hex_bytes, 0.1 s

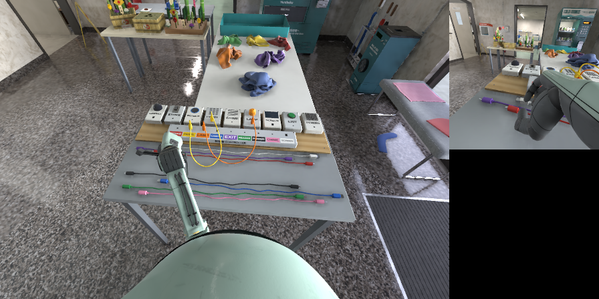R -276 649 527, -51 83 24, 19 -16 97, 9, tips 23 36 129, 24 76 130, 8 53 89, -13 48 79. Base. Camera 678, 0 77 63, 100 0 0

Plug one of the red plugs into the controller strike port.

8287FC848800800800EB9800800800800800800800800800800800800800800800
